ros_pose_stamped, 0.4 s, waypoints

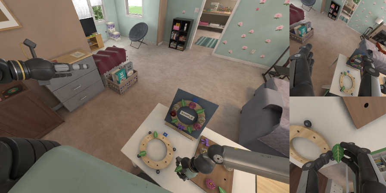R 297 -143 94, -2 20 -98, -71 -69 -13, 27, tips 0 -22 144, 23 15 146, 0 23 146, -23 15 146. L 396 447 616, 88 -21 -43, -6 -94 34, 126, tips 0 76 145, 23 -74 147, 0 -74 147, -23 -74 147. Base. Camera 127 28 861, 64 23 -73, 34 -94 0
right_pose: {position: {x: 0.2975, y: -0.1428, z: 0.0937}, orientation: {x: -0.919, y: 0.382, z: 0.046, w: 0.088}}
right_gripper: {position: 0.0272}
right_thumb: {thumb_x: 0.0000, thumb_y: -0.0218, thumb_z: 0.1440}
right_index: {index_x: 0.0230, index_y: 0.0150, index_z: 0.1464}
right_middle: {middle_x: 0.0000, middle_y: 0.0231, middle_z: 0.1460}
right_ring: {ring_x: -0.0230, ring_y: 0.0150, ring_z: 0.1464}
left_pose: {position: {x: 0.3957, y: 0.4473, z: 0.6165}, orientation: {x: 0.842, y: 0.064, z: 0.510, w: 0.164}}
left_gripper: {position: 0.1261}
left_thumb: {thumb_x: 0.0000, thumb_y: 0.0757, thumb_z: 0.1449}
left_index: {index_x: 0.0230, index_y: -0.0741, index_z: 0.1465}
left_middle: {middle_x: 0.0000, middle_y: -0.0741, middle_z: 0.1465}
left_ring: {ring_x: -0.0230, ring_y: -0.0741, ring_z: 0.1465}
base: {forward: 0.0000, left: 0.0000, turn_left: 0.000}

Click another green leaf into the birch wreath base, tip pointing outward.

right_pose: {position: {x: 0.2901, y: -0.0924, z: 0.0937}, orientation: {x: -0.981, y: 0.158, z: 0.047, w: 0.101}}
right_gripper: {position: 0.0127}
right_thumb: {thumb_x: 0.0000, thumb_y: 0.0080, thumb_z: 0.1291}
right_index: {index_x: 0.0230, index_y: -0.0020, index_z: 0.1394}
right_middle: {middle_x: 0.0000, middle_y: 0.0061, middle_z: 0.1401}
right_ring: {ring_x: -0.0230, ring_y: -0.0030, ring_z: 0.1384}
left_pose: {position: {x: 0.3959, y: 0.4479, z: 0.6163}, orientation: {x: 0.842, y: 0.063, z: 0.511, w: 0.164}}
base: {forward: 0.0002, left: 0.0000, turn_left: 0.000}
